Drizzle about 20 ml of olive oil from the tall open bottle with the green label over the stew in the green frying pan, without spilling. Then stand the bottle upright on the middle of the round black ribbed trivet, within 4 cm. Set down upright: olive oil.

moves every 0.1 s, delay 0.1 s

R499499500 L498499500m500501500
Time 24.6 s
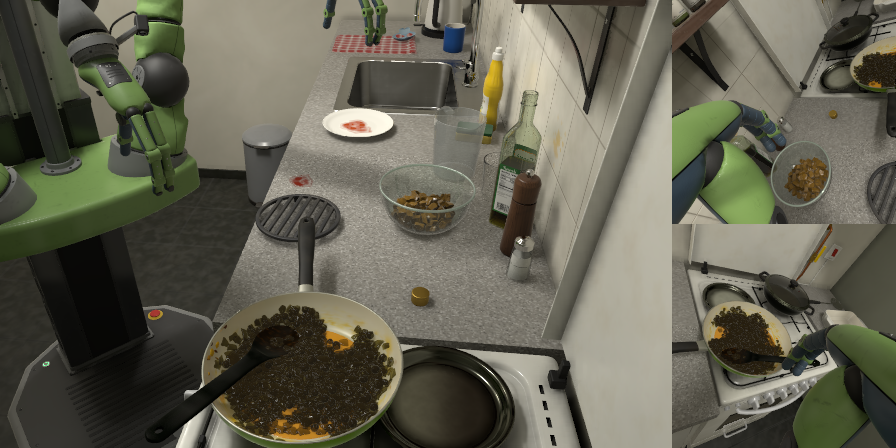C533 R429597435500600500562500421118t515472641i523610644m506610644e321513463 L506574530500600500438500578118t515527641i523390644m506390644e411518600

L499500500499499500500t500495502i500506500m500506500
L501501500498498500500t500489502i500512500m500512500
L504503500496494500500t500495502i500503501m500502500
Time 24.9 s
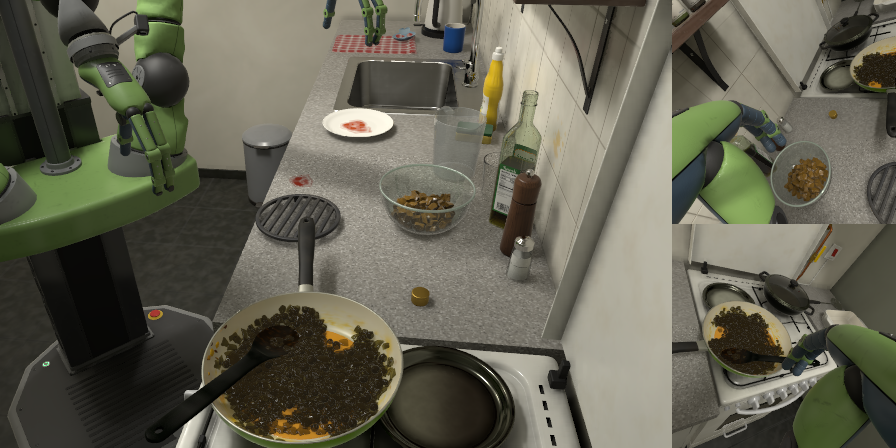C533 R429597435500600500562500421118t515472641i523610644m506610644e321513463 L506574530500600499438500578116t515525642i523394644m506394644e411518600

L506506500493491500500t500484504i499511501m500506500
R498500500 L509509500491487500500t500497500i500503500m500503500
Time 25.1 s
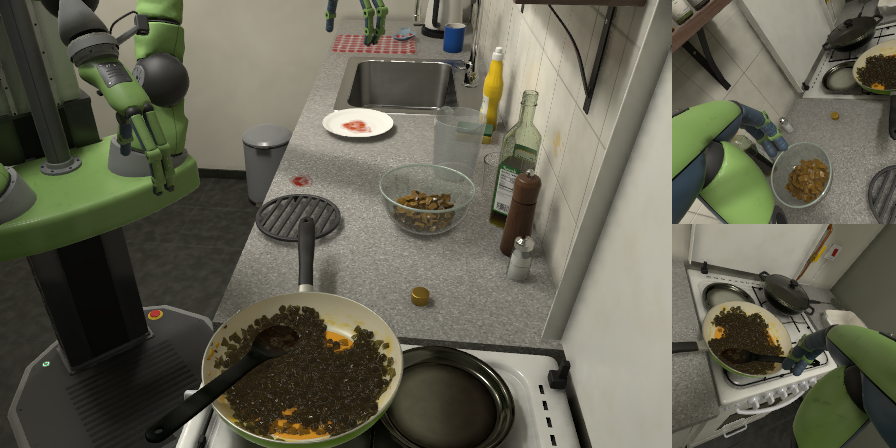C533 R429597435500600500562500421118t515472641i523610644m506610644e321513463 L507575529500600497435502576108t515520644i523397645m506397644e411518600

L513512500489484500500t500492502i500505500
L516514500488483500500t500482502i500511500m500508500
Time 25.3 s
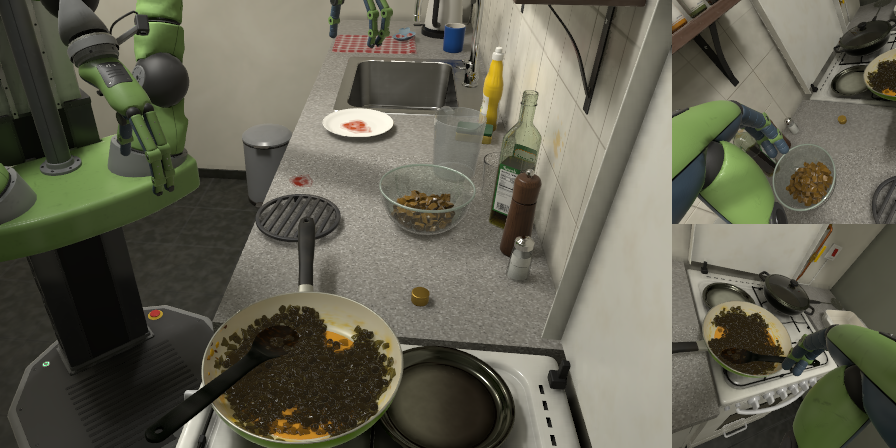C533 R429598435500600500562500421118t515472641i523610644m506610644e321513463 L509577529500600491429506570096t515513645i523403645m506401644e410518600

L517516499487482500500t500503498i500498499m500501500
L518517499487481500500t500509496i500495499
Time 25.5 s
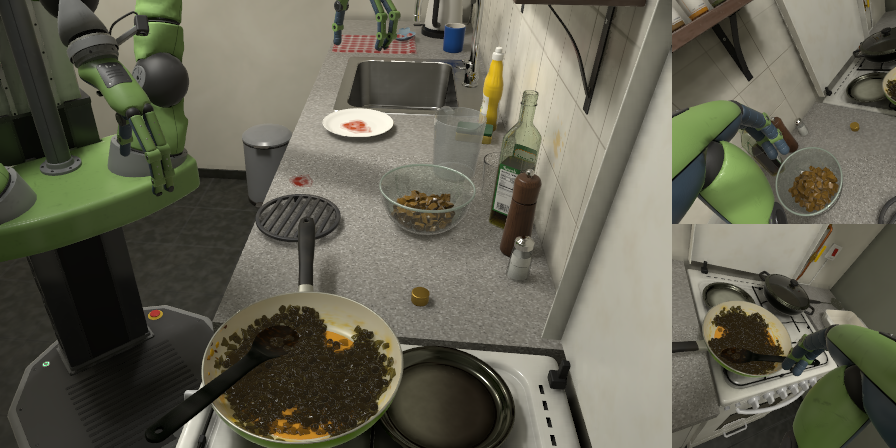C533 R429598435500600500562500421118t515472641i523610644m506610644e321513463 L513580528501599483421511561080t515503647i523409645m506405644e410517599

L519518498487481500500m500496500
L520519497488481500500
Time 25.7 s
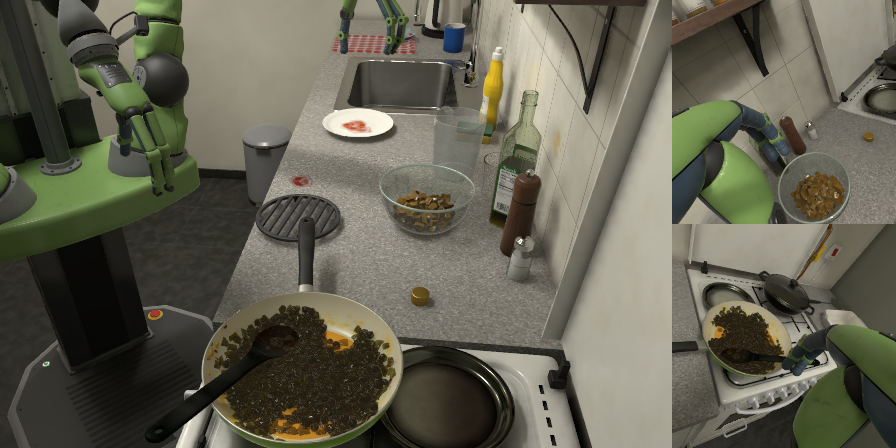C533 R429598435500600500562500421118t515472641i523610644m506610644e321513463 L516583528503597476415515550099t515516645i523402644m506403644e411517598

L520520497488481500500t500501499
L520520497488481500500
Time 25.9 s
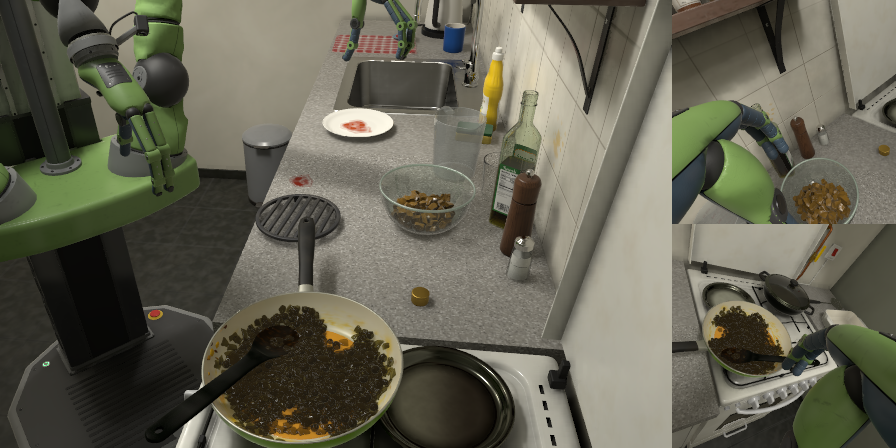C533 R429598435500600500562500421118t515472641i523610644m506610644e321513463 L520587527506595469409518538100t515517643i523402644m506402644e412516596

L521520497488481499500
L522521496488481499500t500500499
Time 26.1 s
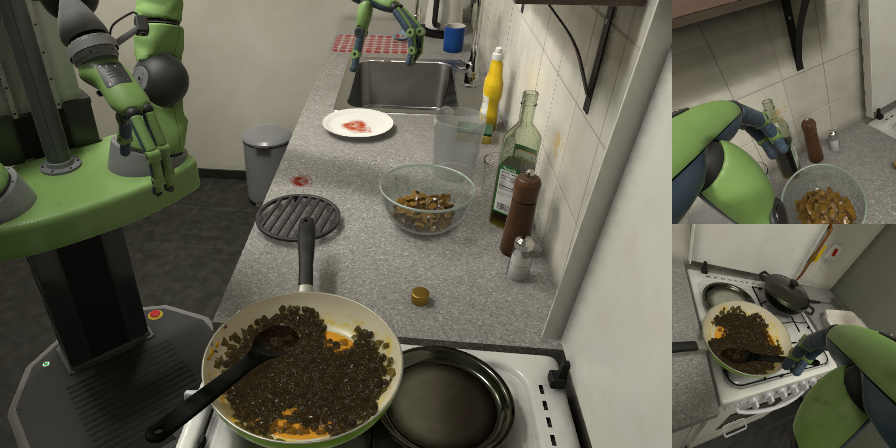C533 R429598435500600500562500421118t515472641i523610644m506610644e321513463 L523589526509593464406520529100t515516644i523402644m506401644e413516595

L522522495488481499500t500499500
L522522495489481499500
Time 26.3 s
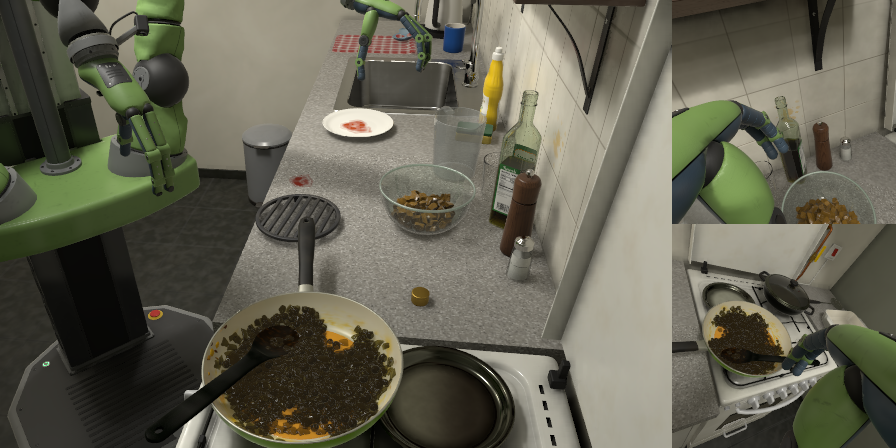C533 R429598435500600500562500421118t515472641i523610644m506610644e321513463 L528593525514590458404522516101t515518643i523402644m506401644e416515592

L522522495489481499500
L523522495489481498500
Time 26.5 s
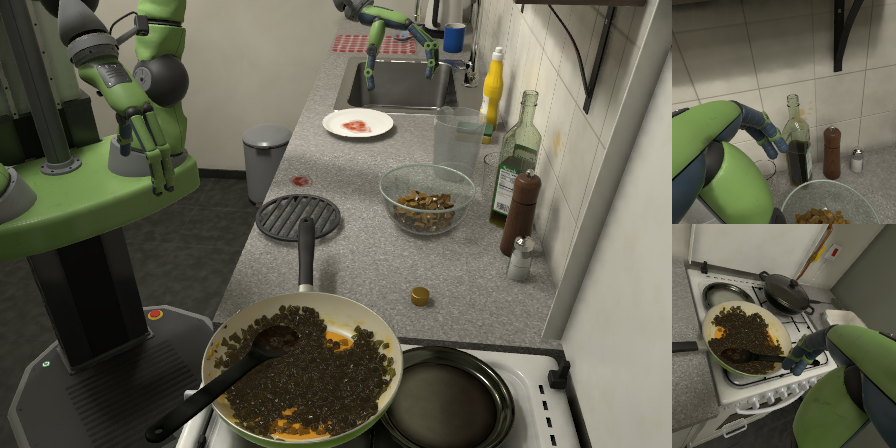C533 R429598435500600500562500421118t515472641i523610644m506610644e321513463 L534598523521586453403523500100t515517643i523402644m506401644e421514585

L523523494488481498500
L523523494488481497500
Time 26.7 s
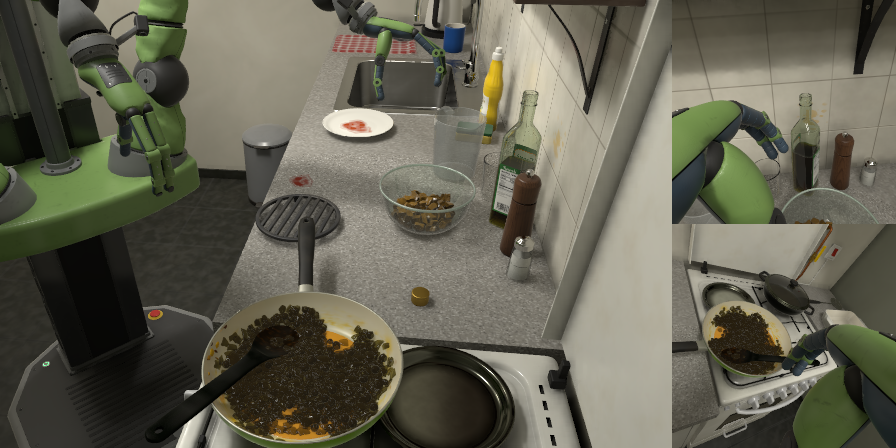C533 R429598435500600500562500421118t515472641i523610644m506610644e321513463 L538602522527582450404523486100t515517643i523402644m506401644e426514581

L522522494488481497500
L522522494489481496500
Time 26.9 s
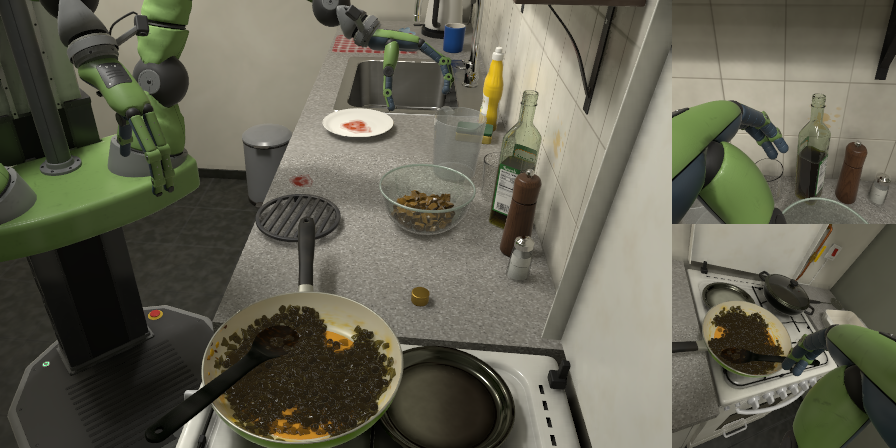C533 R429598435500600500562500421118t515472641i523610644m506610644e321513463 L543606521534578447406523473100t515517643i523402644m506401644e432516579

L521522493489481496500
L521522492489481495500
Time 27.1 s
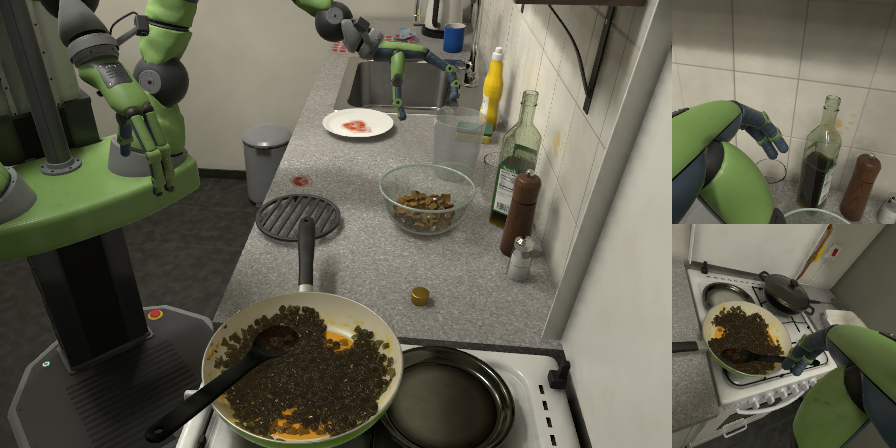C533 R429598435500600500562500421118t515472641i523610644m506610644e321513463 L547609520540574446410523464100t515517643i523402644m506401644e435517579

L520520491489482495500
L520519491489482494500
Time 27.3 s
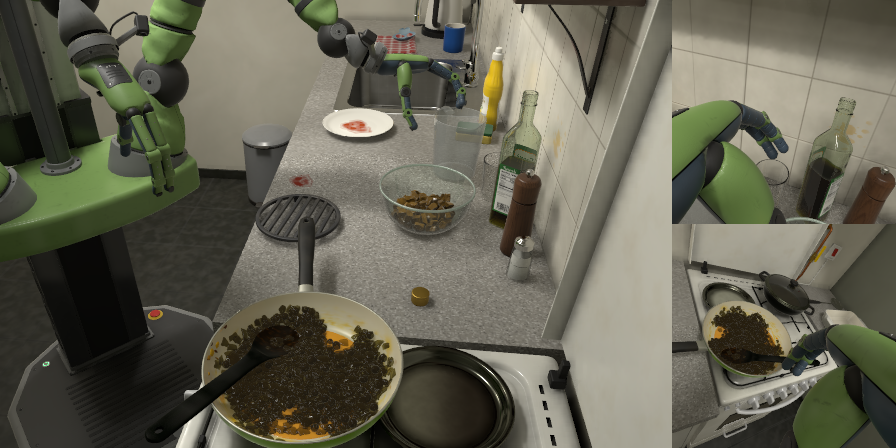C533 R429598435500600500562500421118t515472641i523610644m506610644e321513463 L553614518550568447417522449100t515517643i523402644m506401644e446521575

L519518491489482494500
L519518491488481493500
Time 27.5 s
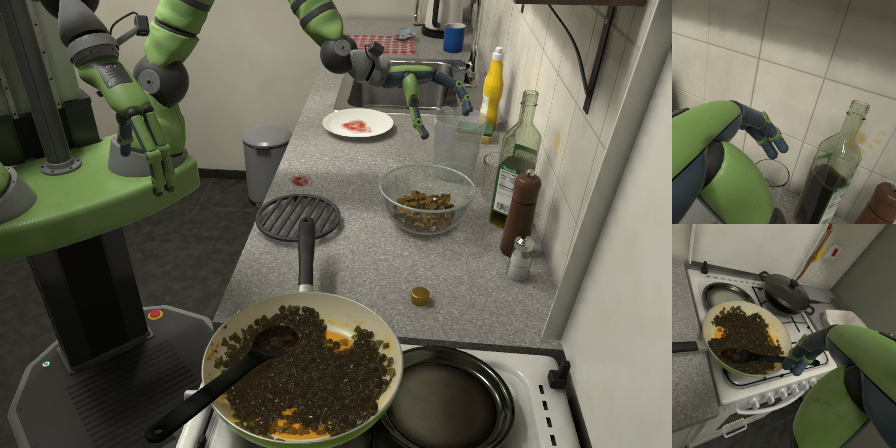C533 R429598435500600500562500421118t515472641i523610644m506610644e321513463 L557617517558563449424521439100t515517643i523402644m506401644e453524572

L518518491489482493500
L516517490489482492500e536525474
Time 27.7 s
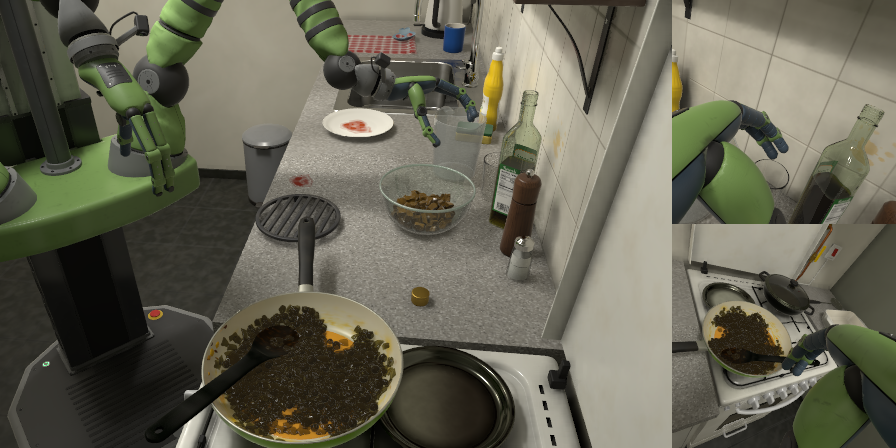C533 R429598435500600500562500421118t515472641i523610644m506610644e321513463 L561620515567557451432519429100t515517643i523402644m506401644e460528569

L515515490489482492500
L514514490489482492500
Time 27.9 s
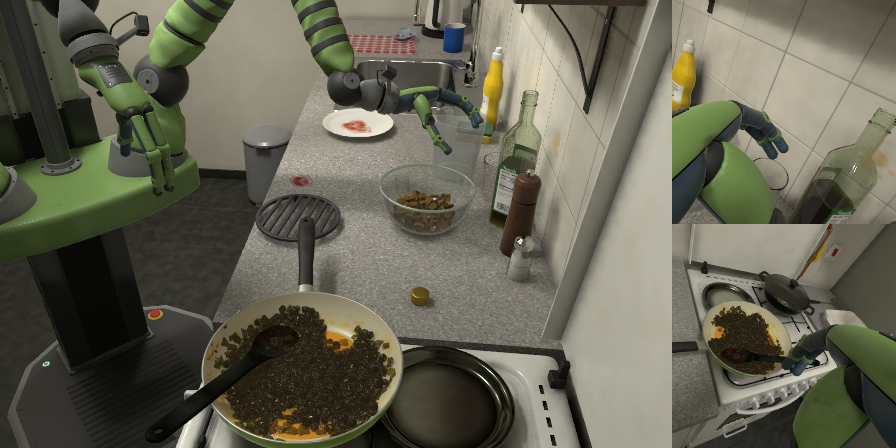C533 R429598435500600500562500421118t515472641i523610644m506610644e321513463 L564623514572552454439517423100t515517643i523402644m506401644e463531567

L514513490489482492500
L513512490489482492500
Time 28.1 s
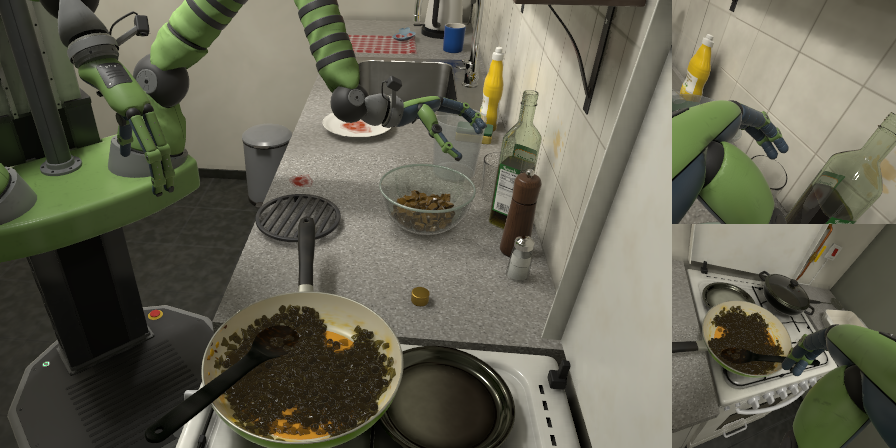C533 R429598435500600500562500421118t515472641i523610644m506610644e320513463 L568626512581544461451513414100t515517643i523402644m506401644e472538559

L512510490489482492500
L510509491490483493500
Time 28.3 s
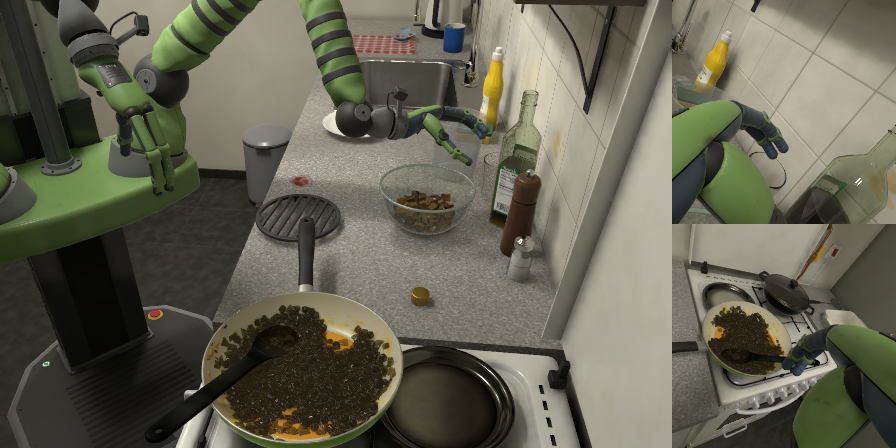C533 R429598435500600500562500421118t515472641i523610644m506610644e320513463 L571628511587537468462509408100t515517643i523402644m506401644e476543554

L508508492492484493500
L505506493493488495500
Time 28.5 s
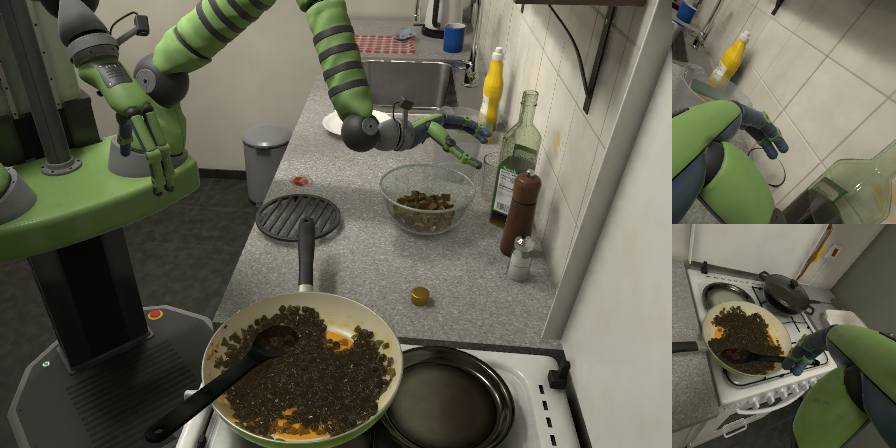C533 R429598435500600500562500421118t515472641i523610644m506610644e320513463 L573629510591533473470505405100t515517643i523402644m506401644e478545552

L503503495495491496500
L502500498
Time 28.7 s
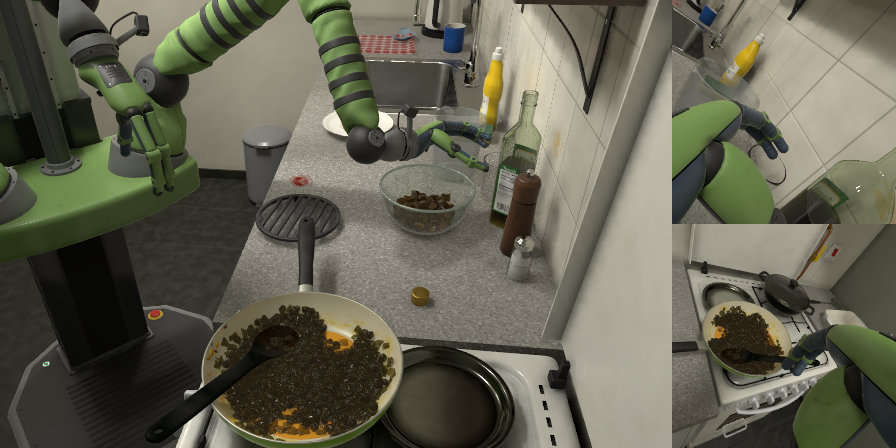C533 R429598435500600500562500421118t515472641i523610644m506610644e320513463 L574630509594528481480501402100t515517643i523402644m506401644e482550548

hold
L499499500
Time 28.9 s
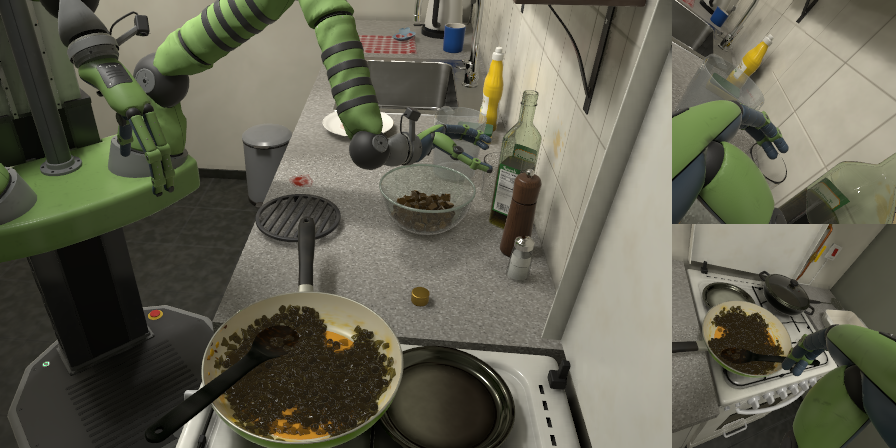C533 R429598435500600500562500421118t515472641i523610644m506610644e320513463 L575630509595526483482500402100t515517643i523402644m506401644e482551547

hold
hold
hold
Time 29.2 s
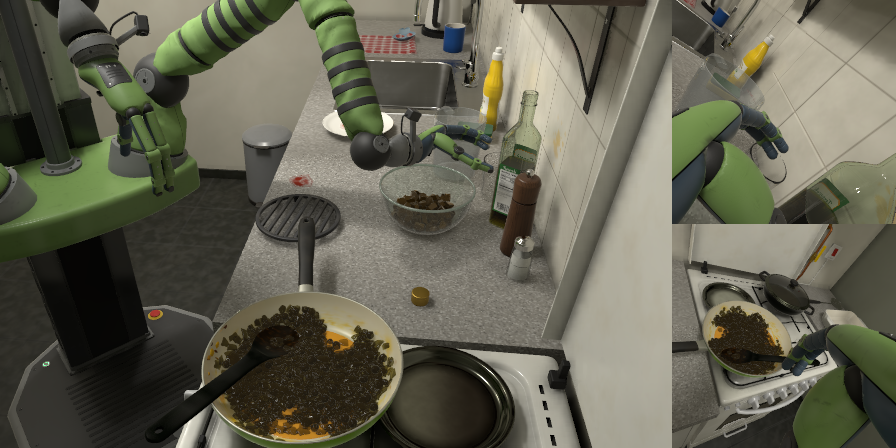C533 R429598435500600500562500421118t515472641i523610644m506610644e320513463 L575631508595526483483500402100t515517643i523402644m506401644e482551547

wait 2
L498497500
hold
L498497500
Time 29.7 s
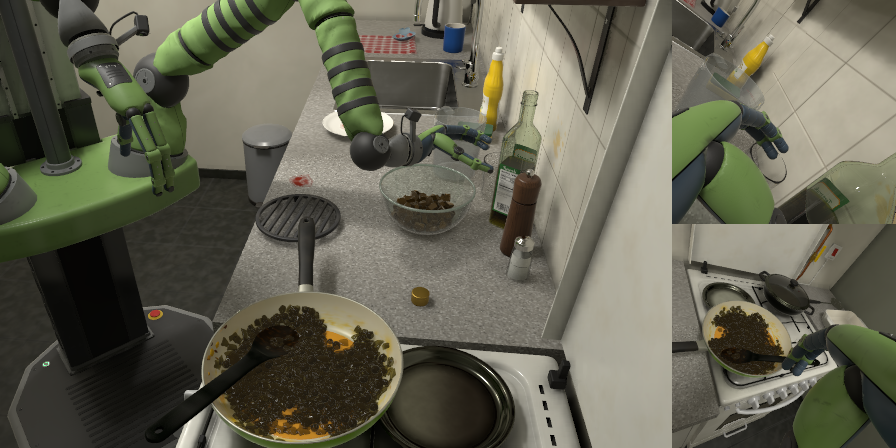C533 R429598435500600500562500421118t515472641i523610644m506610644e320513463 L575630508595526483483500402100t515517643i523402644m506401644e482551547

L498498501
hold
hold
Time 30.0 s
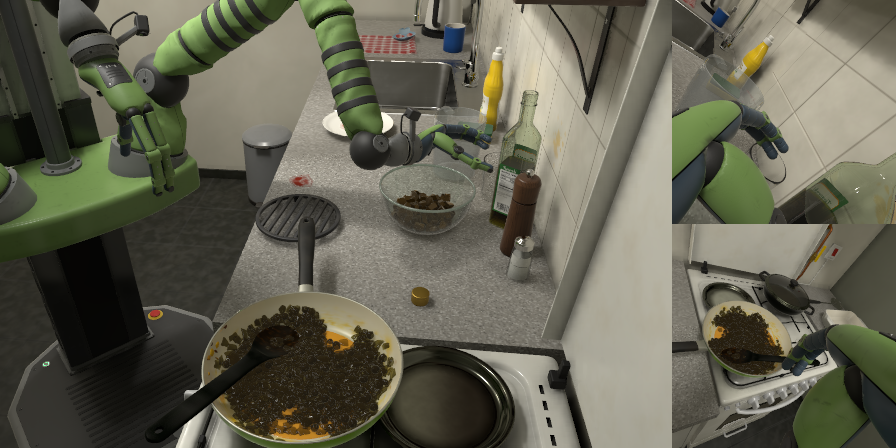C533 R429598435500600500562500421118t515472641i523610644m506610644e320513463 L575630509595526483483500402100t515517643i523402644m506401644e482551547

L501500498
L505501496
L512505492
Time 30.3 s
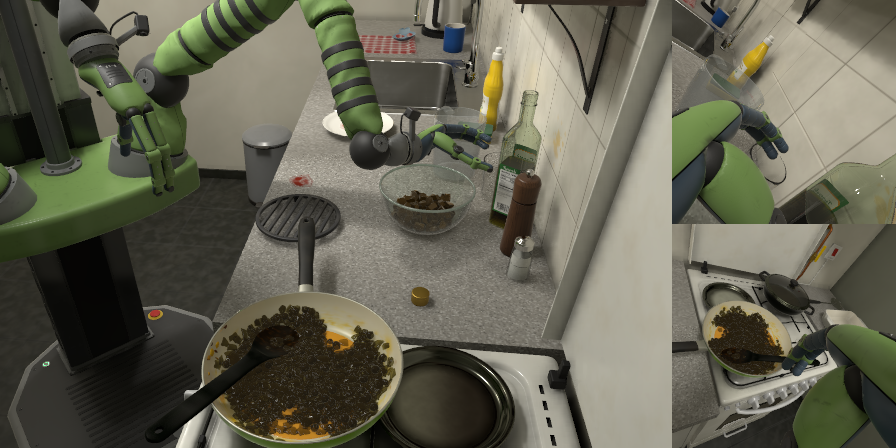C533 R429598435500600500562500421118t515472641i523610644m506610644e320513463 L575630508595526483483500402100t515517643i523402644m506401644e482552546

L517507490t500499500i500501500m500501500
L522510487t500497501i500503500
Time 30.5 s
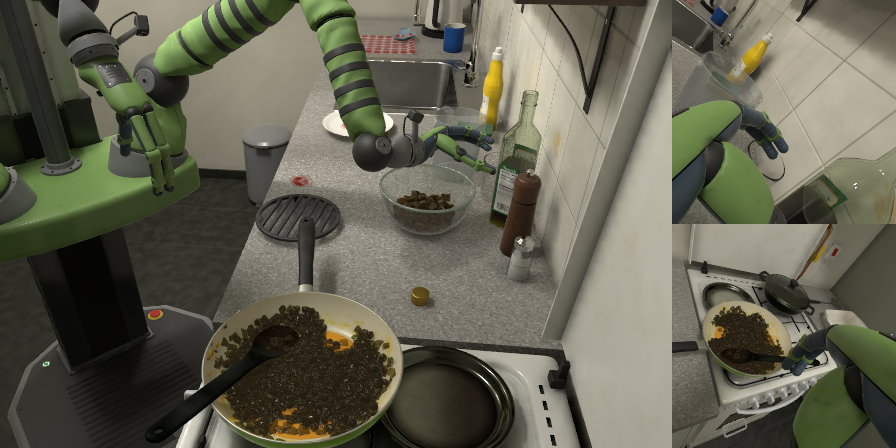C533 R429598435500600500562500421118t515472641i523610644m506610644e320513463 L578631507595526483483500402100t515516643i523402644m506401644e484554545

L524512485t500499500i500502500m500502500
L524512485t500499502i500502500m500503500
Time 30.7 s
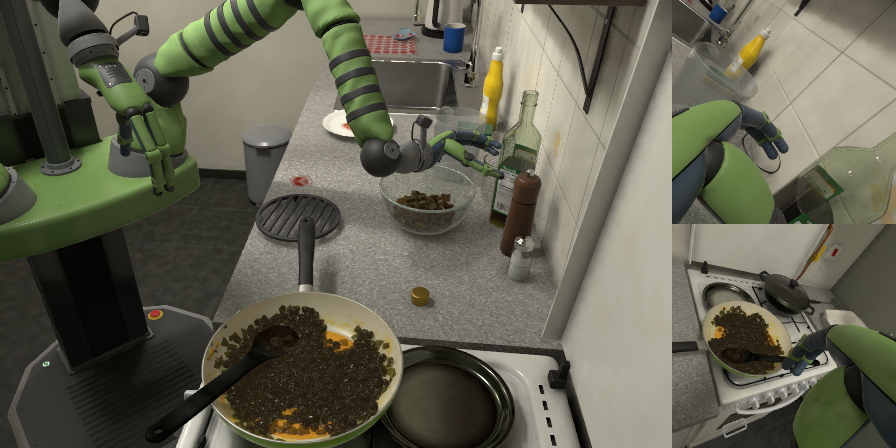C533 R429598435500600500562500421118t515472641i523610644m506610644e320513463 L582634504595526483483500402097t515515644i523403644m506402644e486558542

L523510486t500496501i500504500
L519508488t500501499i500501500
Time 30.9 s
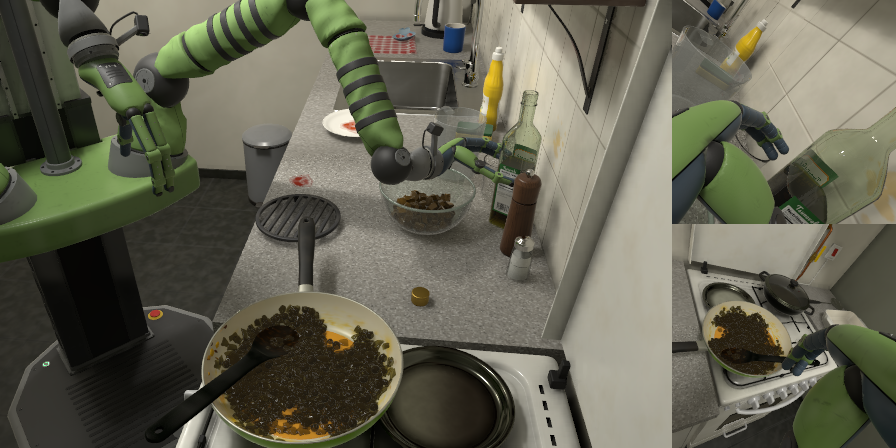C533 R429598435500600500562500421118t515472641i523610644m506610644e320513463 L587636502595526483483500402096t515515645i523404644m506404644e488562540

L515506490t500500501
L510504493t500501501
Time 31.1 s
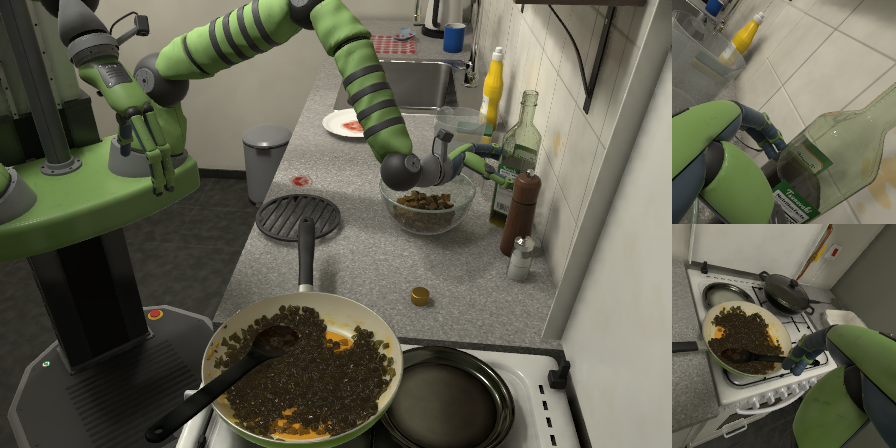C533 R429598435500600500562500421118t515472641i523610644m506610644e320513463 L591638499595526483483500402093t515514644i523406644m506405644e489565538

L506501496
L502500498t500499500
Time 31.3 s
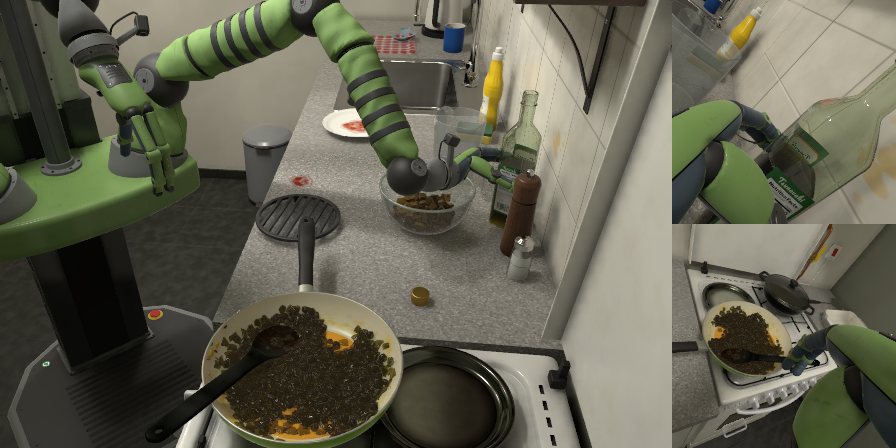C533 R429598435500600500562500421118t515472641i523610644m506610644e320513463 L593639498595526483483500402094t515514645i523405644m506405644e489567537

Lt500499500
Lt500499500
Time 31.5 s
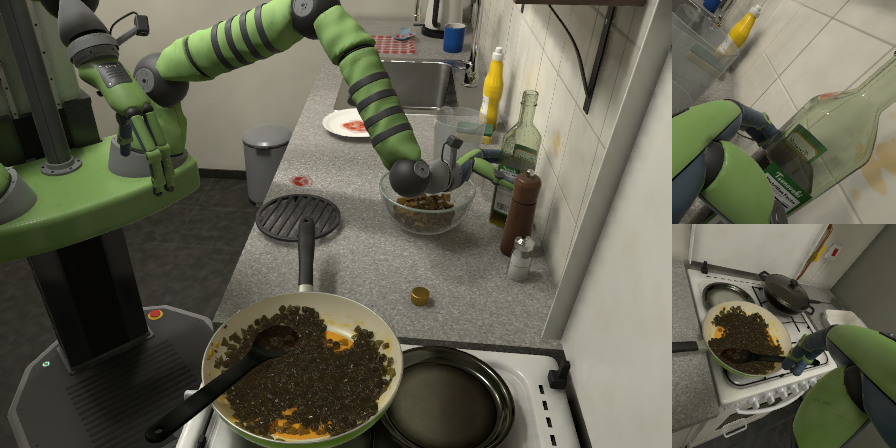C533 R429598435500600500562500421118t515472641i523610644m506610644e320513463 L593639498595526483483500402094t515514645i523405644m506405644e489567537

Lt500499498i500503500m500503500
Lt500496498i500505500m500505500
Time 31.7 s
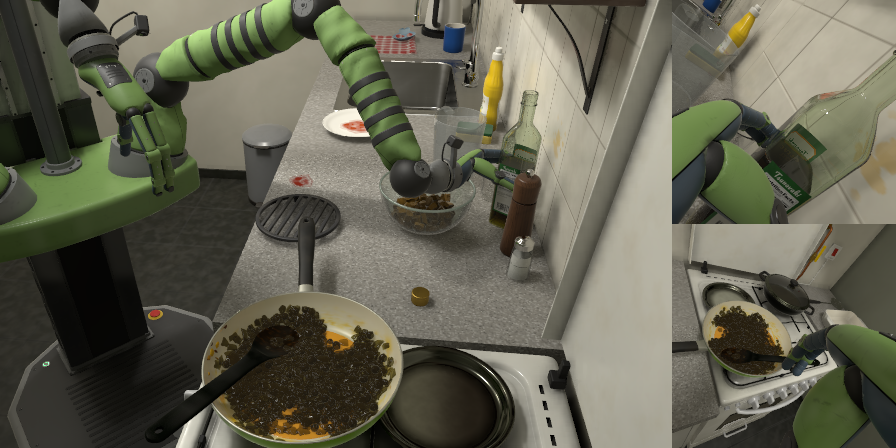C533 R429598435500600500562500421118t515472641i523610644m506610644e320513463 L593639498595526483483500402092t515513645i523406644m506406644e489567537

Li500505500m500505500
Li500505500m500505500
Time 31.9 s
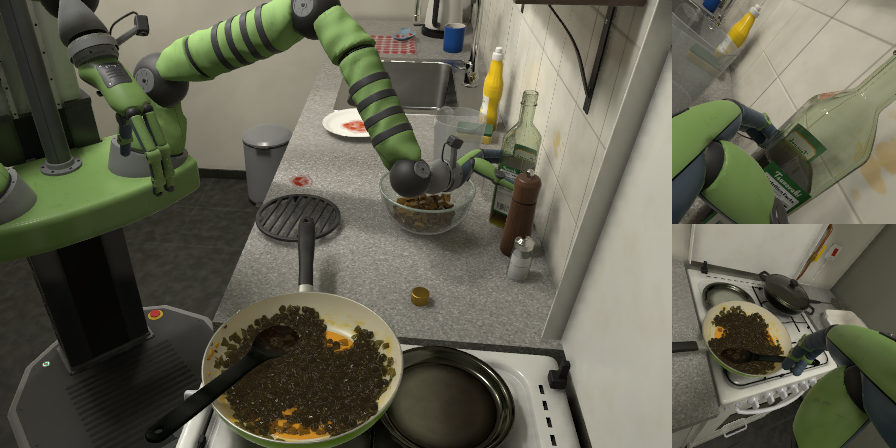C533 R429598435500600500562500421118t515472641i523610644m506610644e320513463 L593639498595526483483500402090t515514645i523409644m506409644e489567537

Lt500495499i500505500m500505500
Lt500496500i500505500m500505500
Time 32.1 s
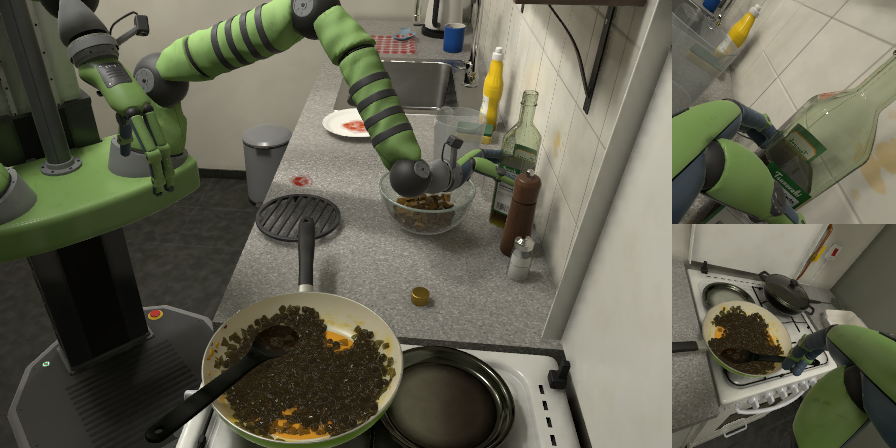C533 R429598435500600500562500421118t515472641i523610644m506610644e320513463 L593639498595526483483500402082t515509643i523413644m506412644e489567537

Lt500496500i500505500m500505500
Lt500496501i500505500m500505500
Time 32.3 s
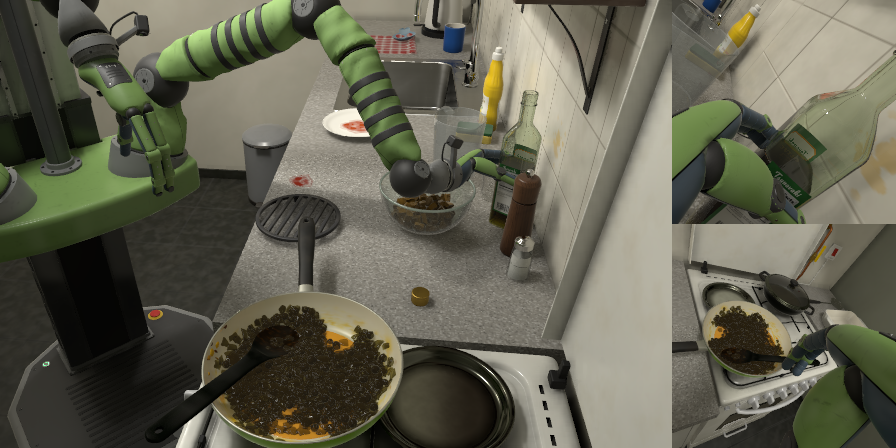C533 R429598435500600500562500421118t515472641i523610644m506610644e320513463 L593639498595526483483500402076t515507643i523416644m506415644e489567537

Lt500501500i500505500m501500500
Lt500495502i500503500m500502500
Lt500481504i499510498m500506498
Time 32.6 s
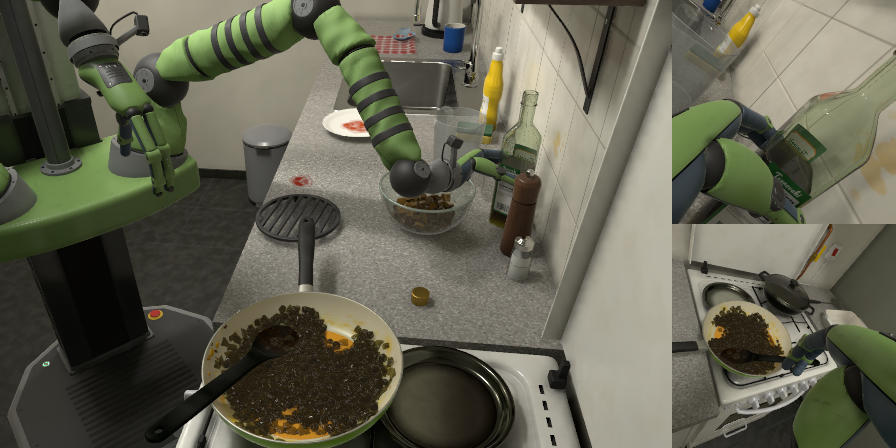C533 R429598435500600500562500421118t515472641i523610644m506610644e320513463 L593639498595526483483500402075t515507644i523418644m506415644e489567537

Lt501468505i499518497m500511498
Lt501466504i499521496m500513497
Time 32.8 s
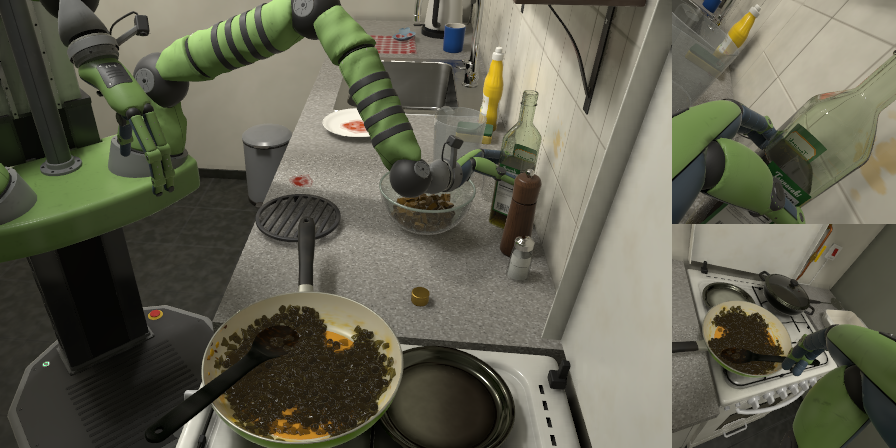C533 R429598435500600500562500421118t515472641i523610644m506610644e320513463 L593639498595526483482500402069t515501646i523419643m506416644e489567537

Lt501469503
Li498521496
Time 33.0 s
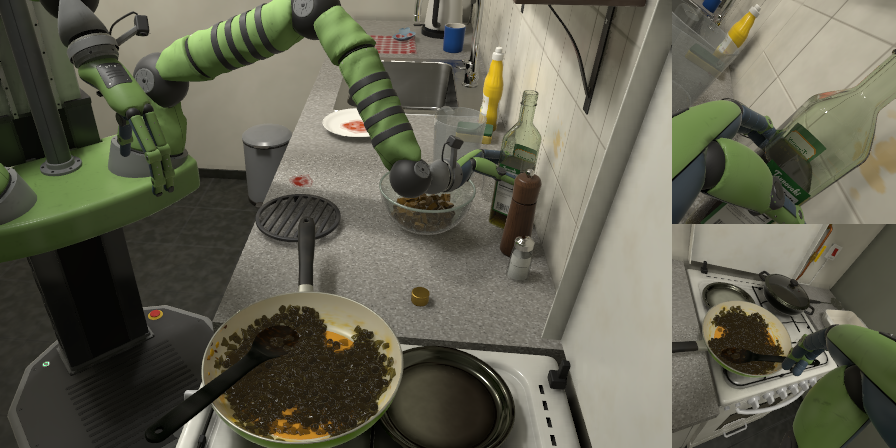C533 R429598435500600500562500421118t515472641i523610644m506610644e320513463 L593639498595526483483500402066t515499647i523419643m506416644e489567537

Lt501472502
hold
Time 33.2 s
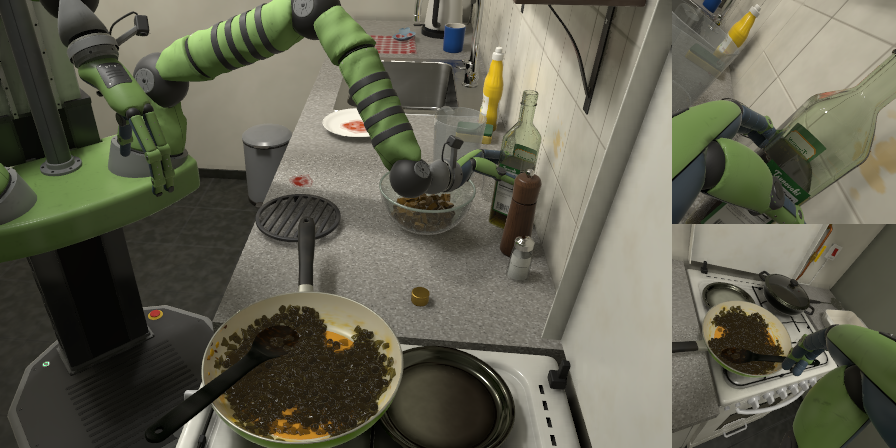C533 R429598435500600500562500421118t515472641i523610644m506610644e320513463 L593639498595526483483500402066t515499647i523419643m506416644e489567537

hold
L499496501
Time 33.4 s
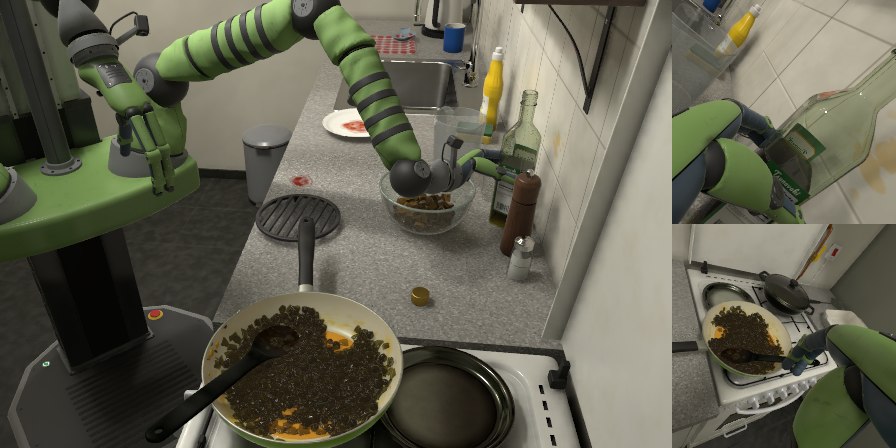C533 R429598435500600500562500421118t515472641i523610644m506610644e320513463 L593639498595526483483500402066t515499647i523419643m506416644e489567537

L499492501
L498483501
